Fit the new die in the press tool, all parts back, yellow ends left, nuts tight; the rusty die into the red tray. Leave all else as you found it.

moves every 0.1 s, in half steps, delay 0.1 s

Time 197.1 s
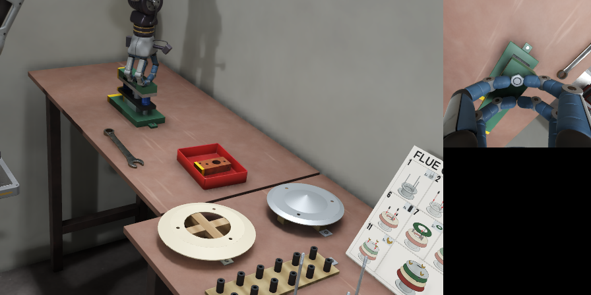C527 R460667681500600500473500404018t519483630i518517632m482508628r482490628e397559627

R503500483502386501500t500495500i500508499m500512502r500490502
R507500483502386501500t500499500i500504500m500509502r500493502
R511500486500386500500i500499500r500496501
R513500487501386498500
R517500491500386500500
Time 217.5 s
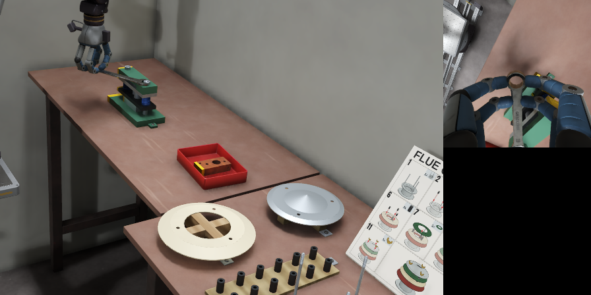C527 R422667697501600500539500592020t518481630i518517630m482513630r482486630e380554629

R505500515500506500500
R506500513500506500500
R505500515502506501500
R505498515502508501500
R507500516499508502500
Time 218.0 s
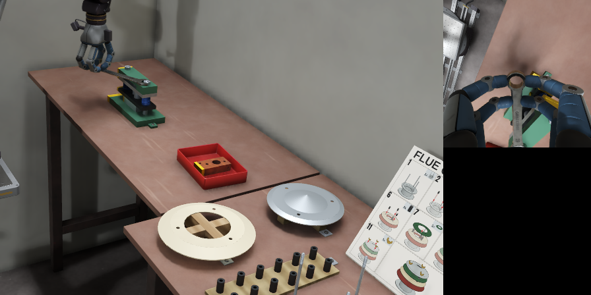C527 R423667700501600500545500589020t520481630i518518630m482513630r482485630e381555631

R508500514499506502500
R506500513502506501500
R506498513502508501500
R507500516500508500500
R508500514500506500500
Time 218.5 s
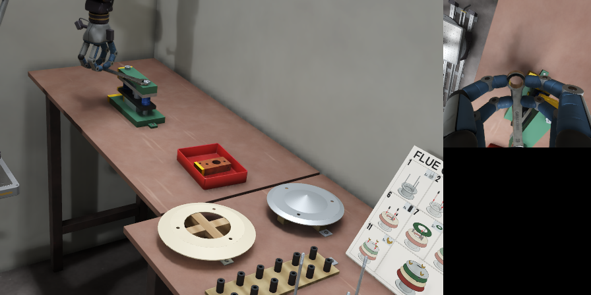C527 R425667702501600499550500586020t520481630i518517630m482513630r482485630e383557633

R508500514502508501500
R508500514502508501500
R508500514502506501500i501470475m501476484r501527483
R508500514502508501500
R510500515500508500500
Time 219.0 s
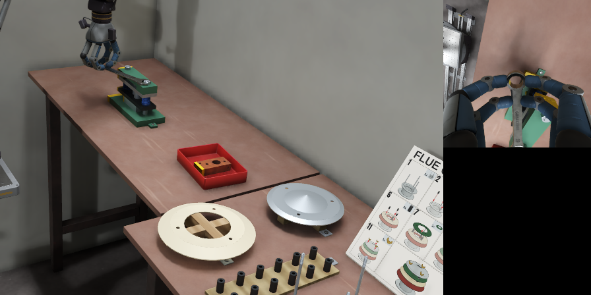C527 R426667705501600499556500583020t520481630i518517630m482513630r482485630e384558635

R510500515500508500500
R510500515502508501500
R510498515502508501500
R511498513502506501500
R511500513502506501500i501470475m501476485r501527483
